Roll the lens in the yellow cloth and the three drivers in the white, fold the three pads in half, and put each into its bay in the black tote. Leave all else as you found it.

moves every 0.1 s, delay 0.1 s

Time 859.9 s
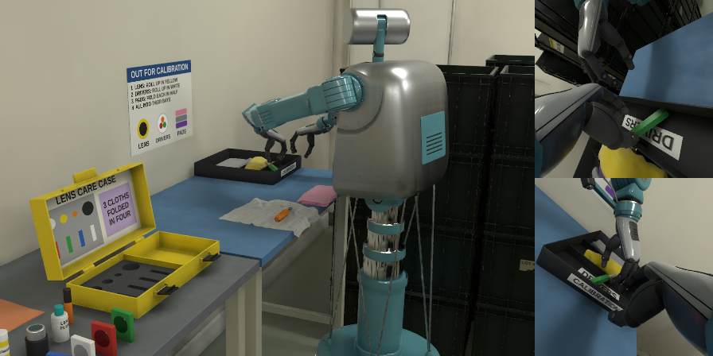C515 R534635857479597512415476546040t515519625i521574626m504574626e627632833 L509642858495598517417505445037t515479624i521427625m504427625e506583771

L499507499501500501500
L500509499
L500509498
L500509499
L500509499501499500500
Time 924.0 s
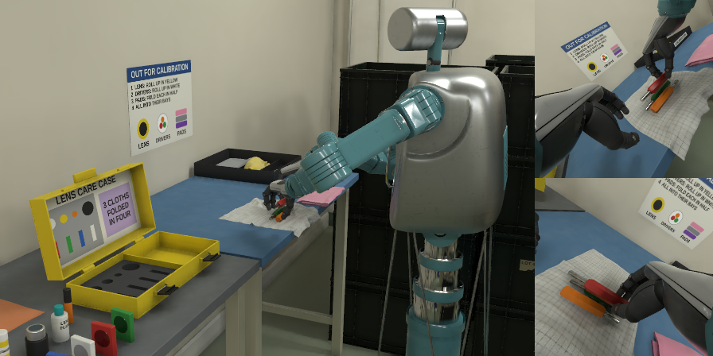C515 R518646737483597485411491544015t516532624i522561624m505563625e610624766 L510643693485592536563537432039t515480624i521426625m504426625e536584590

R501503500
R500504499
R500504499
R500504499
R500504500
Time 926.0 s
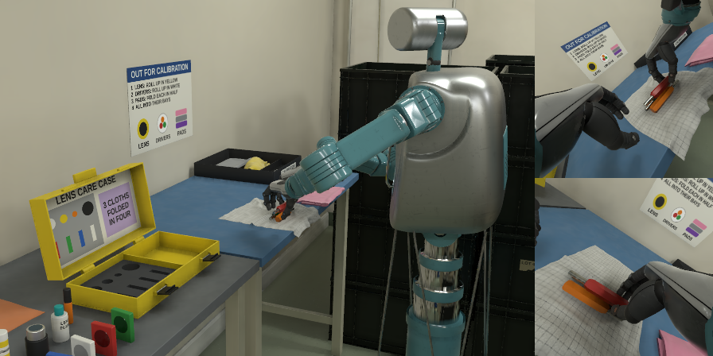C515 R518651737483597485411491544020t515530624i522564625m505565626e612625766 L510643693485592536563537432039t515480624i521426625m504426625e536584590

hold
Rt500497500i500502500m500502500
Rt500496500i500505500m500503499
Rt500496500i500504501m500503500
hold
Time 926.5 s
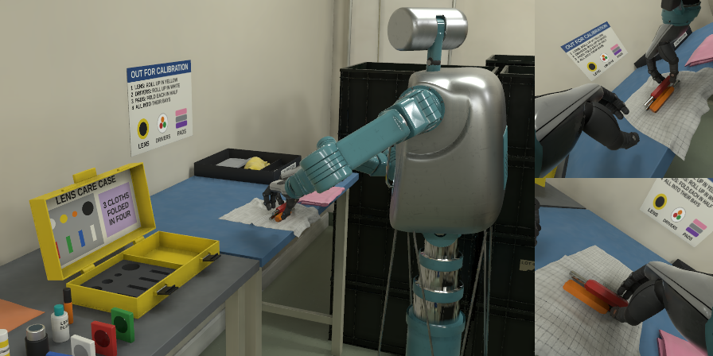C515 R518651737483597485411491544028t515526624i522568625m505569625e612625766 L510643693485592536563537432039t515480624i521426625m504426625e536584590

Rt500497500i499503500m500502500
Ri499502500
Rm500502500
R500498500i500501500
R501495500t500499500i500501500
R501492501
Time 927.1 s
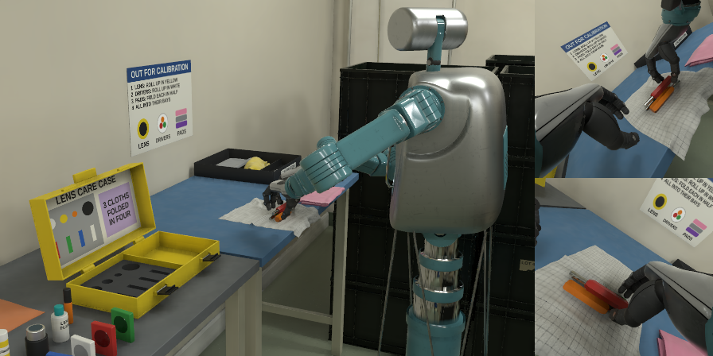C515 R518650737483597485411491544034t515522624i521571625m504572625e612625766 L510643693485592536563537432039t515480624i521426625m504426625e536584590

R501490501
R501489501
R501489501
R501490501
R501493501
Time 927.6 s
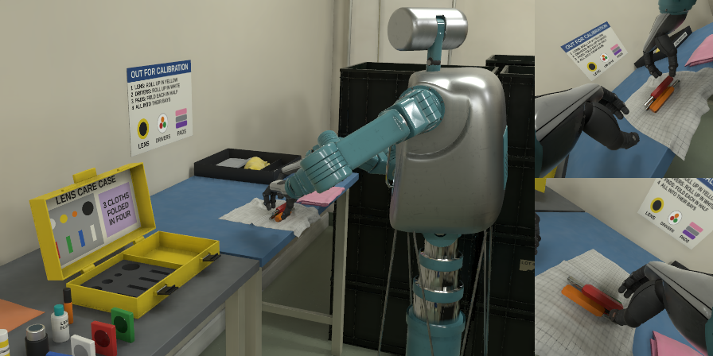C515 R519645737483597485411491545035t515522624i521572625m504572625e611624766 L510643693485592536563537432039t515480624i521426625m504426625e536584590

hold
R500499500
hold
hold
R507500501503499502500t500499500i500501500m500501500 L504500501500498501500t500501500i500499500m500499500
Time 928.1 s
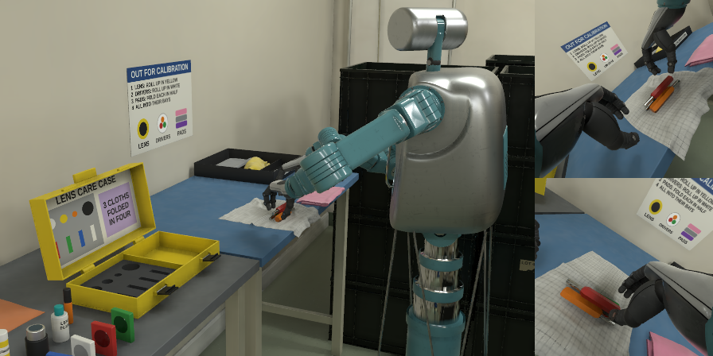C515 R519643738483597485411491545035t515522624i521572625m504572625e610624767 L510643693485592536563537432039t515480624i521426625m504426625e536584590

R514500502506497504500t500497500i500503500m500503500 L508500503500495503500t500502500i500498500m500498500
R520501503508496506500 L512500505500492505500
R522501503509496507500t500497500 L514500505500491505500t500502500i500498500m500498500
R524501503510496509500i500502500m500502500e527503514 L515501505500490506500
R525501503510496510500t500497500i500503500m500503500 L516501505500490506500t500502500i500498500m500498500
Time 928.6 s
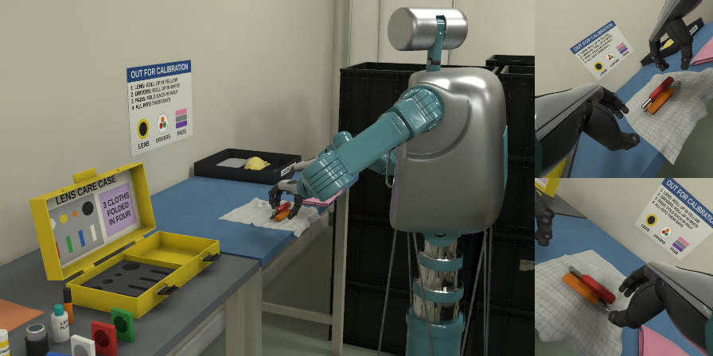C515 R528643739474596497410477537041t515519624i521575625m504575625e619626770 L515643695475591534568542440043t515482624i521424625m504424625e537590592

R525502503510496510500 L516501506501490506500t500502500
R525502502509496511500t500497500i500502500m500502500 L516501505501491507500t500503500i500498500m500498500e504521518
R523502501508497511500i500502500m500502500 L515502504501491507500i500498500
R521502501508498511500t501498500i500502500m500502500 L514502503501492507500t500503500i500498500m500498500
R517502500507499511500t501498500i500502500m500502500 L511502502501495507500i500498500m500498500
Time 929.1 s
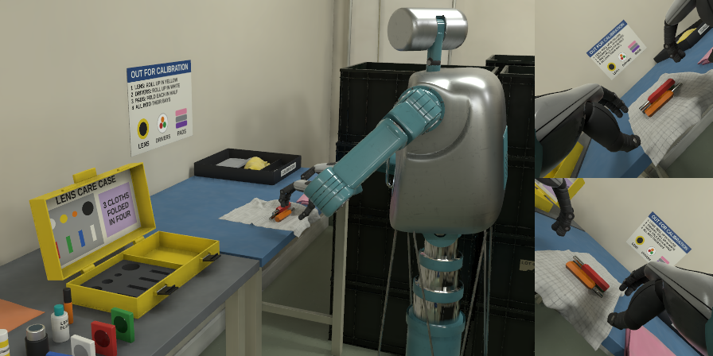C515 R540644741455589511415454526048t515516624i521578625m504578626e636626776 L523644697458586530572551453049t515485624i521421625m504421625e539602601

R514503499505499511500t500497500i500502500m500502500 L509502501502497507500t500502500i500498500m500498500
R510504498503499510500i500502500m500502500 L508504500503498506500i500498500m500498500
R507507498503500510500t500498500i500502500m500502500 L507506498504499507500t500502500i500498500m500498500
R505510498503500510500t500498500i500503500m500502500e512500496 L506509498505500508500i500498500m500498500
R505512497503500510500t500498500m500502500e510500496 L505513498505500508500t501502500i500498500m500498500
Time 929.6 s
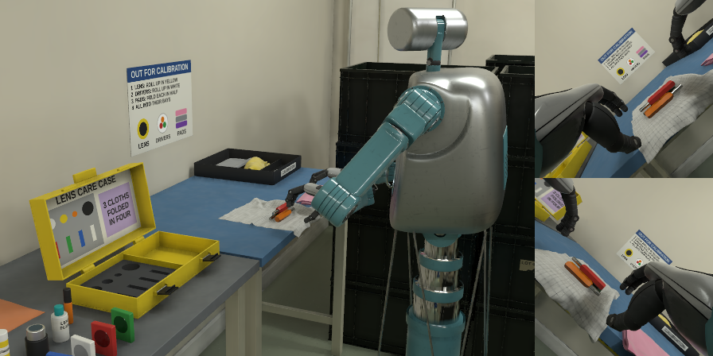C515 R546646740438577517426436520054t515512624i521581625m504581625e649626776 L527645697446578532567563460054t515488624i521419625m504418625e544609604

R505515497503500510500t500497500i500503500m500503500e509501494 L505515499505500509500t501502500i500498500m500498500
R505517497502500510500e507503493 L506517498505500509500t500502500i500498500m500498500
R505517497502500510500t500497500i500502500m500502500 L506517498506500509500t500503500i500498500m500498500
R504517498503500509500i500502500m500502500 L504517498506500509500i500498500m500498500
R503516499503500508500 L503516499505500508500t500502500i500498500m500498500
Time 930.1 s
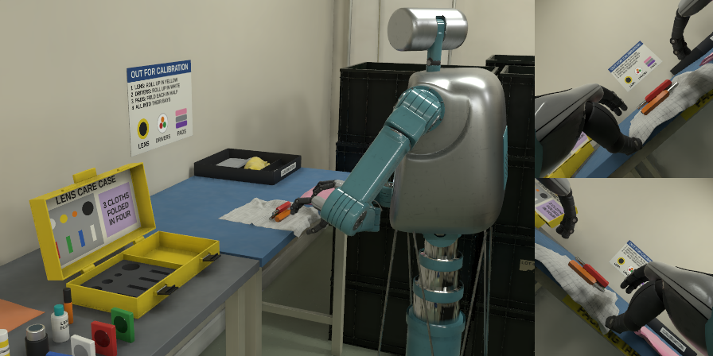C515 R548653739425563520439423517061t515509624i521585625m504585625e653627773 L529653696434564540555577467060t515491624i521416625m504416625e549615605

R502514499502500508500t500499500 L503515499504500507500
R502511498501500507500m500501500 L502512499503500506500t500501500
R501509499501500505500 L502509499503500505500e502504508
R498506501501500504500 L499506501502500504500e500502507
R496504502501500503500 L496503502502500503500
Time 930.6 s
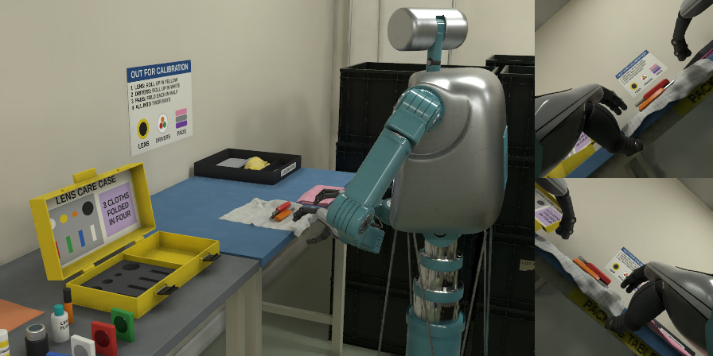C515 R548659738418553522449415514063t515508624i521586625m504586625e651628770 L530659696427553544545585473063t515492624i521414625m504414625e553619609

R493503503501500503500 L493503503502500503500
R490502504501500503500 L491502504
R489502505 L489502504501500502500
R489502505500500502500 L490502504501500502500
R491501504 L492502503
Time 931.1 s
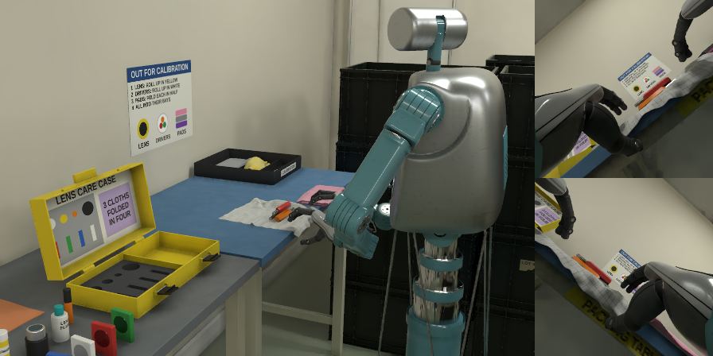C515 R544661740415548523453412512063t515508624i521586625m504586625e647629769 L526660698425548545541588475063t515492624i521414625m504414625e553620612

R493500503i500499500m500499500 L494501502t500499500i500501500m500501500
L496499501
R499499501t500502500i500498500m500497500 L499498501t500497500i500502500m500503500
R500498501500500499500t500505500i500498500m500499500 L500498501t500495500i500503500m500501500
R500497500500500498500t500503500i500498500m500498500 L499497500499500499500t500498500m500502500
